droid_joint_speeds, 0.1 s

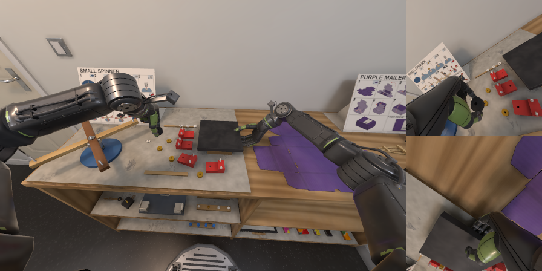R joints 72 36 -71 59 109 -74 109, 603 -139 56, 5 97 -26, -1 -26 -97, 33, tips 15 23 124, 21 71 125, 4 70 125, -13 71 121, -28 73 109. L joints 96 51 -80 121 64 -93 76, 474 194 184, 0 0 -100, -98 -18 0, 16, tips 15 -26 124, 15 -67 126, 7 -45 62, -10 -43 56, -22 -41 51. Torso joints 381. Base. Head 3 44. Camera 105 5 514, 72 4 -69, 5 -100 0

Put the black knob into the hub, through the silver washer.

[0.00, 0.02, 0.01, -0.02, 0.01, -0.02, -0.03, 0.66, 0.000, 0.000, 0.000, -0.001, -0.011, 0.010, 0.000, 0.000, 0.000, 0.000, 0.000, 0.000, 0.000, 0.000, 0.000, 0.00, 0.00, 0.00, 0.00, 0.00, 0.00, 0.00, 1.00, 0.000, 0.000, 0.000, 0.000, 0.000, 0.000, 0.000, 0.000, 0.000, 0.000, 0.000, 0.000, 0.000, 0.000, 0.000, 0.000, 0.000, 0.000, 0.00, 0.00, 0.00]
